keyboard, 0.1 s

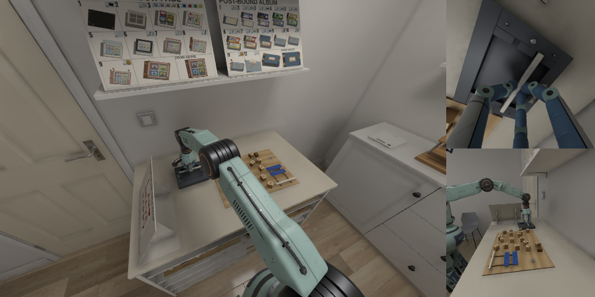R -203 682 605, -4 100 4, -39 -5 92, 4, tips 0 -14 147, 5 5 146, -8 5 145. Base. Camera 722, 0 65 76, 100 0 0

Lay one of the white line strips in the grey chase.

> d1 x4
